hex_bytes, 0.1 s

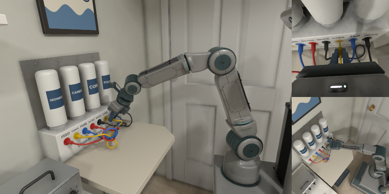R -186 342 792, -54 79 29, 47 0 88, 12. Base. Camera 424, -2 29 96, 100 6 0

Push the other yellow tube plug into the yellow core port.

813802819800800800FF0800800800
